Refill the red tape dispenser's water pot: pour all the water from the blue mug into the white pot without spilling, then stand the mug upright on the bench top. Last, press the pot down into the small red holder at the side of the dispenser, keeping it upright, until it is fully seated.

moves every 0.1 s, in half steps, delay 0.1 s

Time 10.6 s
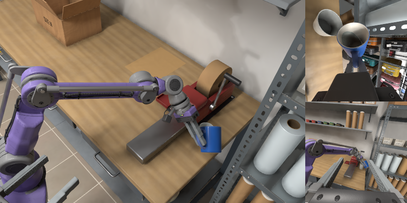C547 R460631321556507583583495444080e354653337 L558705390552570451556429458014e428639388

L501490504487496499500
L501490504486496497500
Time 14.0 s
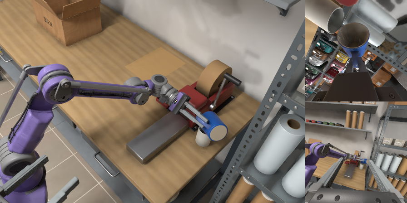C547 R460631321556507583583495444080e354653337 L560693403570506428548422541014e436646399

hold
hold
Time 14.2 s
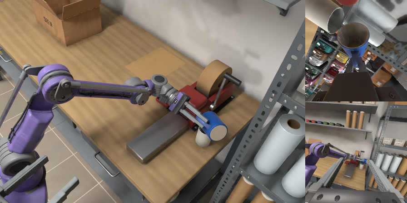C547 R460631321556507583583495444080e354653337 L560693403570506428548422541014e436646399

hold
hold
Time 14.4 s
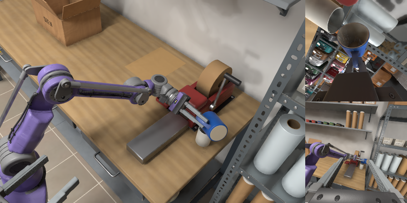C547 R460631321556507583583495444080e354653337 L560693403570506428548422540014e436646399

hold
L501500493508500500500
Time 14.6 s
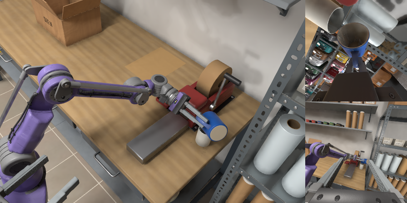C547 R460631321556507583583495444080e354653337 L560693403570506428548422540014e436646399

L503502486517502503500
L500500477525502506500
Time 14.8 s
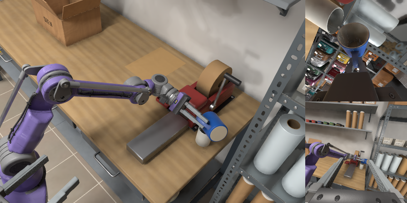C547 R461631321556507583583495444080e354653337 L560693402569509429549421537014e436646399

L496498473534502506500
L489498469538502507500
